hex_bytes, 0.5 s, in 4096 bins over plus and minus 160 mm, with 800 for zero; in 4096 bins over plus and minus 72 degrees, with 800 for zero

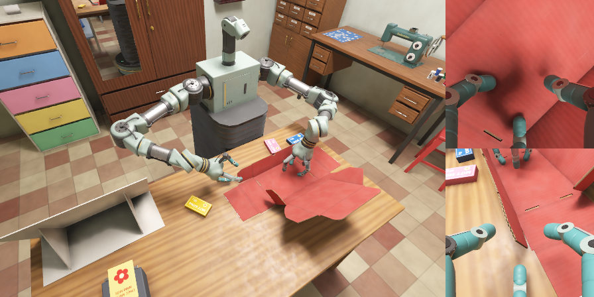R 56 815 644, 80 57 19, -14 48 -87, 67, tips 0 -41 146, 36 21 147, -36 21 147. L 329 853 711, -25 96 -9, -91 -27 -31, 66, tips 0 41 146, 35 -21 146, -35 -21 146. Base. Camera 876, 0 71 70, 100 -1 0

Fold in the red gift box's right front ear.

7FB80580B8008008008828008008008008008008008008008008008008008008006F080080080080E8098037E97F87F9800800800
